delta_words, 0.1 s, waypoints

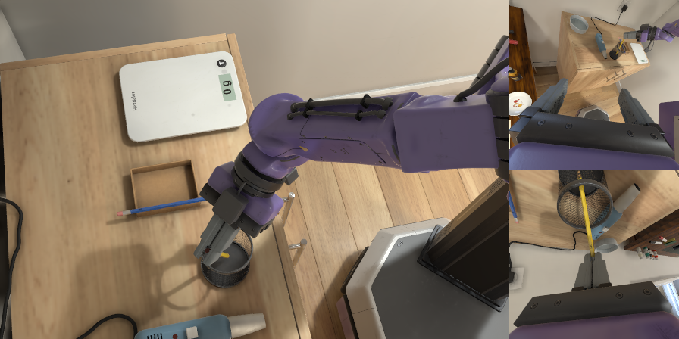R -12 784 239, -44 71 -54, 78 0 -63, 7. L 387 631 -92, -68 64 37, 22 -30 93, 94. Camera 952, 6 90 42, 100 -7 0

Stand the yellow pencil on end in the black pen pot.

R right 2 down 10 away 2 tipaway 0 open 15 L right 0
